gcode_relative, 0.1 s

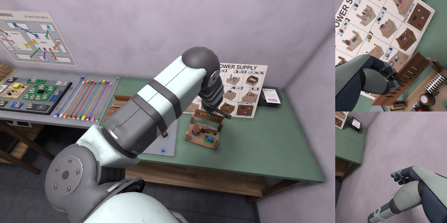R 332 -454 549, 0 0 -100, 100 0 0, 81, tips 13 -10 103, 18 89 104, 3 90 105, -11 90 102. L 607 230 126, -3 -1 -100, -94 -35 3, 0, tips 12 -32 104, 19 -46 105, 5 -45 104, -8 -36 47. Base. Head 43 52. Camera 109 51 765, 45 42 -79, 69 -73 0

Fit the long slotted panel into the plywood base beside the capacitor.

T2 G91 G1 X-0.5 Y0.8 Z-1.1 A-0.3 B-0.1 C0.0 S0.3
